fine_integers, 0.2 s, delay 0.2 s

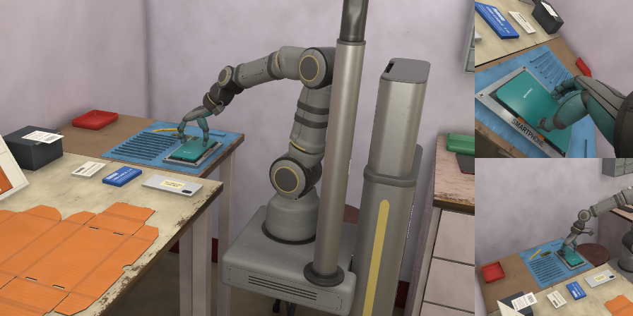R 392 -127 39, 0 0 -100, 100 2 0, 53, tips 13 7 105, 17 73 106, 4 72 105. Base. Camera -214 1134 581, 32 -86 -39, -93 -36 3
39234,-12671,3916,21990,22397,17,5279,1294,711,10466,1723,7271,10559,363,7228,10549,0,0,0

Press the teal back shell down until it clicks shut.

39213,-12599,2744,21990,22401,18,4637,1287,772,10434,1820,7032,10553,359,7124,10497,5,-15,0
